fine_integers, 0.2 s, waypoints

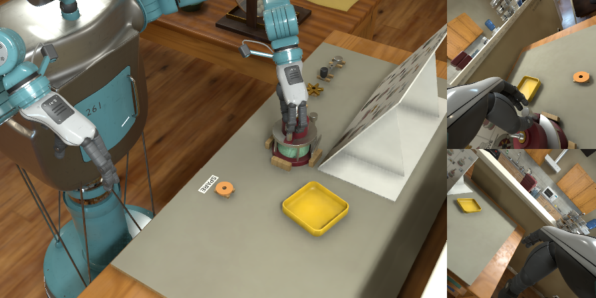R 433 -305 316, 0 0 -100, 100 0 0, 96, tips 15 -12 123, 21 106 124, 4 106 125. L 573 155 138, 0 0 -100, -80 60 0, 23, tips 15 -28 124, 24 -66 126, 6 -66 126. Base. Camera 993 -702 944, -42 60 -68, 83 55 -3
43254,-30522,31579,22215,22212,-1,9600,1505,-1201,12308,2122,10562,12426,405,10631,12533,57302,15528,13765,13961,-28134,-3,2331,1456,-2770,12408,2405,-6566,12555,577,-6637,12576,0,0,0

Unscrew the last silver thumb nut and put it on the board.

43279,-30528,31561,22216,22210,-11,9600,1500,-1198,12309,2123,10560,12426,403,10630,12534,57454,15659,13665,8072,-30353,-6,2378,1447,-2799,12428,2404,-6617,12555,575,-6681,12574,-6,17,1
